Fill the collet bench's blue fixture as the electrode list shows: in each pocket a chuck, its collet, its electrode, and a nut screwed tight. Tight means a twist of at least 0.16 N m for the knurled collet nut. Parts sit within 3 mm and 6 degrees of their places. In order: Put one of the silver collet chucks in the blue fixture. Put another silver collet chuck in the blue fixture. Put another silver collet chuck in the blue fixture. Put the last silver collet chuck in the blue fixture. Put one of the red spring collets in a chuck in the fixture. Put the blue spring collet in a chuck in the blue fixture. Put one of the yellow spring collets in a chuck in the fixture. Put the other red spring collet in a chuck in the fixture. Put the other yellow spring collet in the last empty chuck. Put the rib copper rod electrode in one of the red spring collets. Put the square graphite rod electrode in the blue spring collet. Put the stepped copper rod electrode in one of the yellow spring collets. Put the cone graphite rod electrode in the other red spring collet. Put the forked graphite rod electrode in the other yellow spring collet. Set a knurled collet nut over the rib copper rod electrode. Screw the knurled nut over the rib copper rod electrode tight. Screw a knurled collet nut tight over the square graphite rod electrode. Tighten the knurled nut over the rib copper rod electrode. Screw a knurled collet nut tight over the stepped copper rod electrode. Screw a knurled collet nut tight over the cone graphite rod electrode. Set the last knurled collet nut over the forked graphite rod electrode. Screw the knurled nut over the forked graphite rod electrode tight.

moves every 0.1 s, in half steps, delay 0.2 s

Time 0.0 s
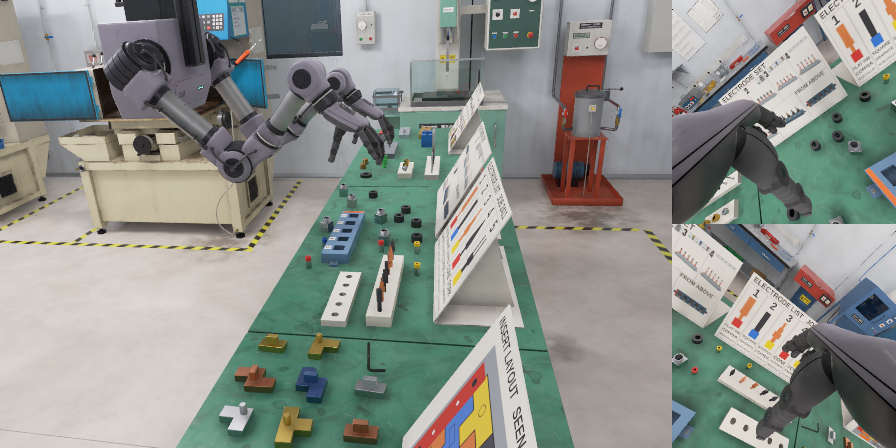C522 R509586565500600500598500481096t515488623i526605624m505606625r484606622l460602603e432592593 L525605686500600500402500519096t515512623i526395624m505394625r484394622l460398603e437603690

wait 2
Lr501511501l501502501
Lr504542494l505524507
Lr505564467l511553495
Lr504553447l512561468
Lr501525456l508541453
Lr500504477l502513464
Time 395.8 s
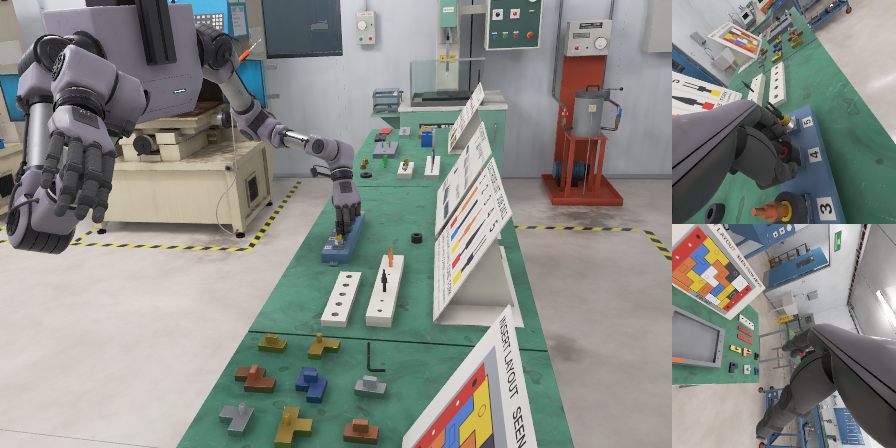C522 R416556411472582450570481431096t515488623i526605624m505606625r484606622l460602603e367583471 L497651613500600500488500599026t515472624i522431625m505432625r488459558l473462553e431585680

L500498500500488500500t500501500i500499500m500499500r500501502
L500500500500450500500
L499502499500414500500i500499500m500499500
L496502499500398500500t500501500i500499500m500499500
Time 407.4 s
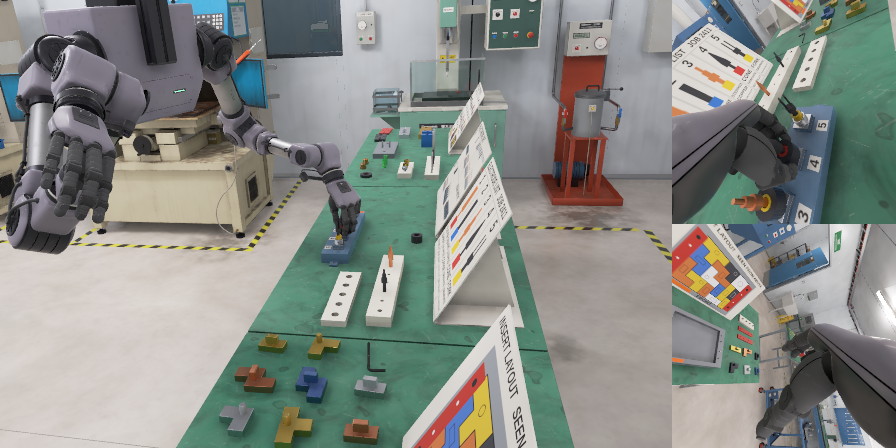C522 R416556411472582450570481431096t515488623i526605624m505606625r484606622l460602603e366583471 L497651613499600500431499572030t514474624i523428625m505430625r489460559l473462554e412593672

L500500497501418499500t500495500i499506500m500505500
L501500499503448497500t500496500m500505500
L501500501503496497500t500501500i499506500m500500499
L500500503503544500500t501495499i500502499m500502499
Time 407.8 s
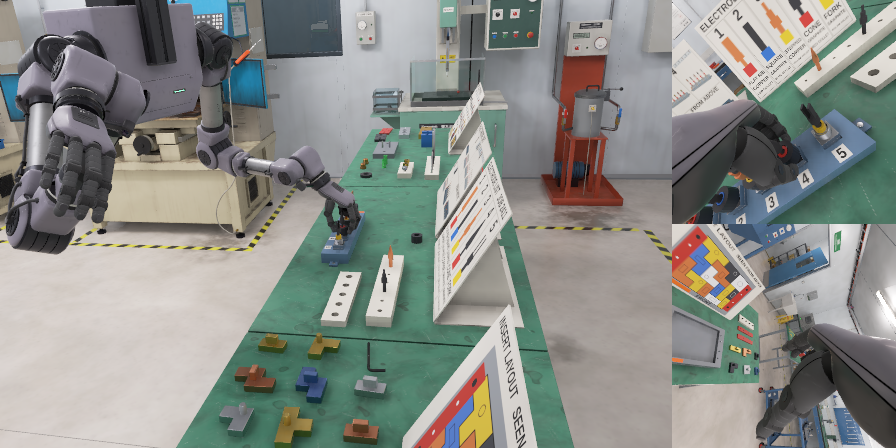C522 R416556411472582449570481431096t515488623i526605624m505606625r484606622l460602603e366583471 L497651612499600499401500515028t515473625i523430626m505431626r489460566l473463559e400601652

L500500503501578501500t502488497i500505498m500505498r500500497l500500498
L500500503500598500500t501481495i499508498m500509498
L500500503500608500500i499509498r500500497l500500497
L501500501499606501500m500509497r500500497l500500497
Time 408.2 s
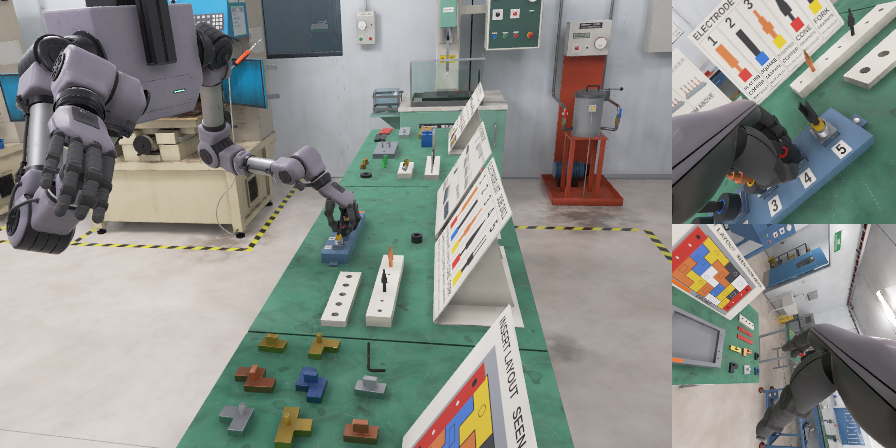C522 R416556411472582450570481431096t515488623i526605624m505606625r484606622l460602603e367583471 L497651612500600501413499550026t516472624i522431625m505432625r489460565l473462559e409595668

L501500501499608501500t500485496r500500497
L500500503499592501500t501490497i500506499m500506498r500500499l500500499
L501498501499554501500t500497500i500501500m500501500r500500501l500500501
L499500501499504501500t500501500i500499500m500499500r500500502l500500502
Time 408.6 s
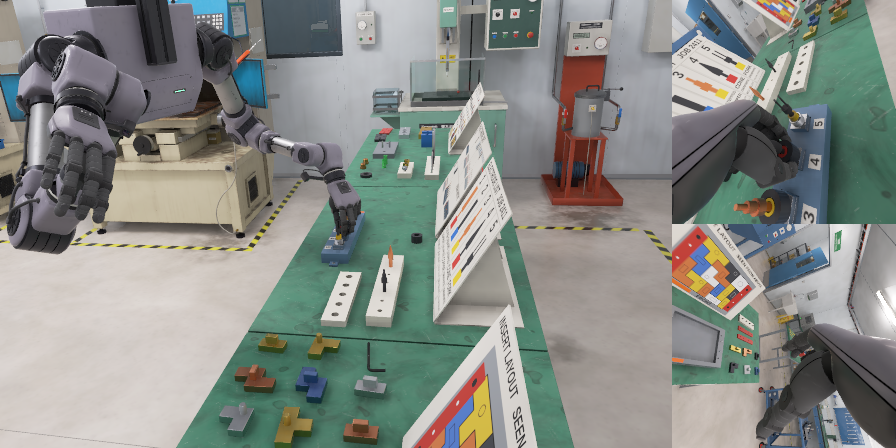C522 R416556411472582450570481431096t515488623i526605624m505606625r484606622l460602603e367583471 L497651613501600501473499596025t515472624i522431625m505432625r489460561l473462556e429585680

L499500501499450501500i500499500m500499500
L499502501499412501500i500499500m500499500
L497502497500398500500t500501500i500499500m500499500
L497500497500394500500t500503500i500497500m500496500
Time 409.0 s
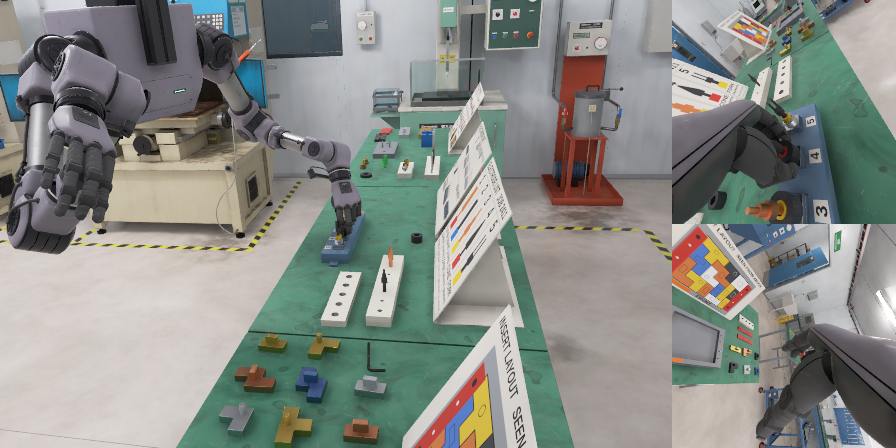C522 R416556411472582450570481431096t515488623i526605624m505606625r484606622l460602603e366583471 L498651613500600500463500593029t515473624i523429626m505430626r489460563l473462557e422587679

L500498497501392499500t500503500
L500500497501402499500t500497500i500504500m500504500r500500503l500500502
L500500497501416499500t500495500i499507500
L499500499503448497500
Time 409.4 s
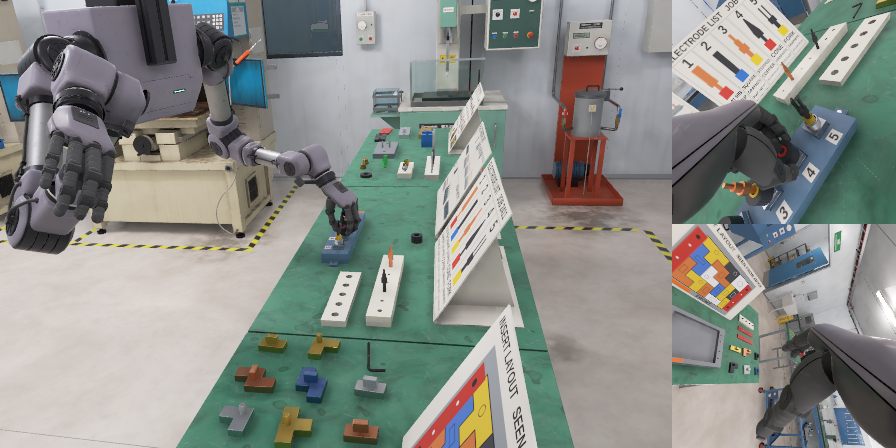C522 R416556411472582450570481431096t515488623i526605624m505606625r484606622l460602603e366583471 L497651613499600499408499540034t515476624i523426626m505427626r489460563l473462558e403598660

L501500501503498497500t500499499i500502499m500502499
L500500503503542500500t501492498i500504499m500504498r500500499l500500499
L501500504501578501500t502485496i499507498m500507497r500500497l500500497
L501500501500598500500t501482495i499509498m500508497
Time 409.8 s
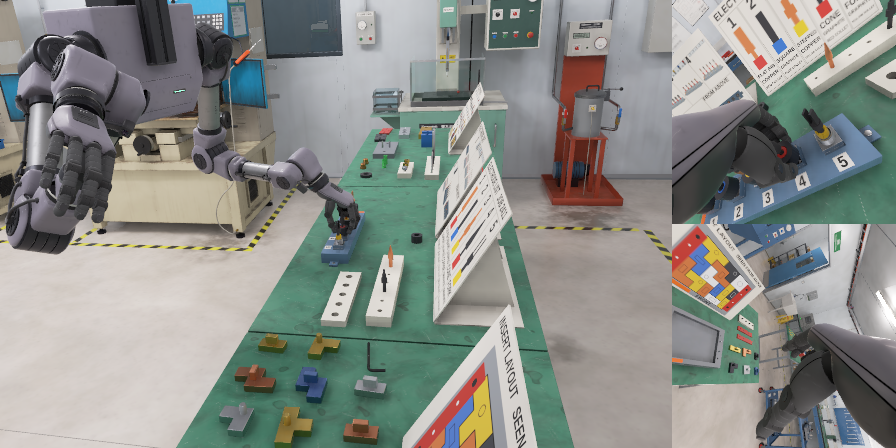C522 R416556411472582449570481431096t515488623i526605624m505606625r484606622l460602603e367583471 L497651612500600500402500520028t515474624i522431626m505431626r489460566l473462559e401600656

L501498501500606500500r500500497
L501498501499608501500i499510498r500500497l500500498
L501500501499606501500l500500498
L501498501499594501500t500489497i500506498m500505498
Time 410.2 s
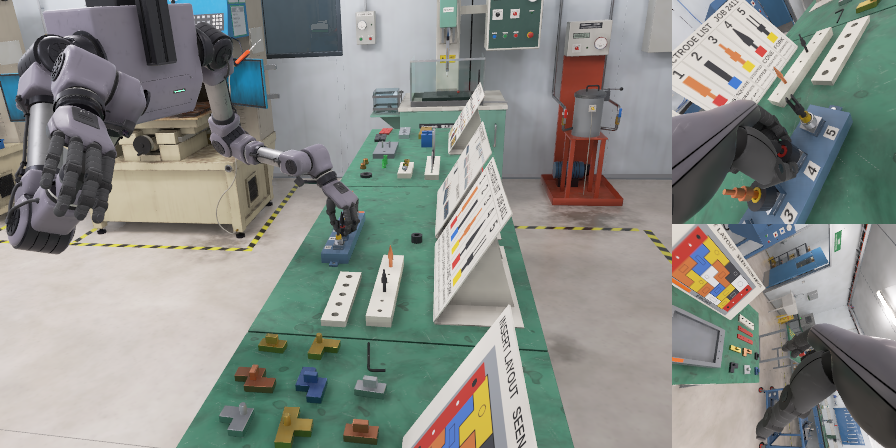C522 R416556411472582450570481431096t515488623i526605624m505606625r484606622l460602603e367583471 L497651613500600501439499579025t516472624i522431626m505432625r489460563l473462557e419589677

L501498501497554503500t500497500i500501500m500501500r500500501l500500501
L500498500497504503500t500501500i500499500m500499500r500500502
L497500500499450501500
L497502500500412500500t500501500i500499500m500499500
